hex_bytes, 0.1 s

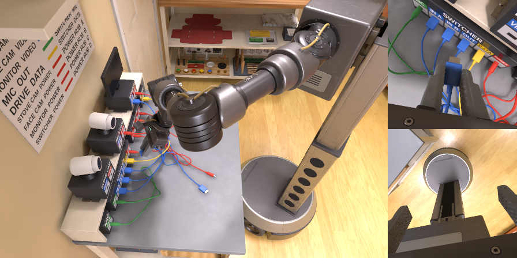R 343 412 1037, 0 100 0, 60 0 80, 110. L -186 763 521, -50 85 -18, -34 0 94, 20. Base. Camera 924, -1 78 63, 100 1 0

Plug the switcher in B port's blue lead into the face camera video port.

80080080080080080000084C89883973F8878FFFFF800800800
